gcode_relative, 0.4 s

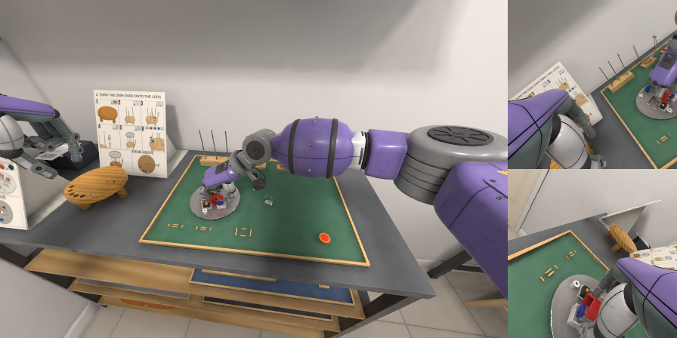R 524 101 41, 14 7 -99, 0 100 7, 22, tips 15 27 124, 15 83 125, 6 44 74, -10 41 66. L 421 332 250, 1 0 -100, -99 15 -1, 16, tips 15 -25 124, 15 -69 126, 7 -44 74, -10 -40 66. Base. Head 0 39. Camera 186 0 426, 78 0 -63, 0 -100 0

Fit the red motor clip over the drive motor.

T1 G91 G1 X0.0 Y0.0 Z0.0 A0.0 B0.0 C0.0 S3.3
T1 M100 (thumb) -0.1 3.4 -1.0
T1 M100 (index) 0.8 -7.2 -0.1
T1 M100 (middle) -0.3 -0.1 -3.1
T1 M100 (ring) 0.0 0.0 -3.2
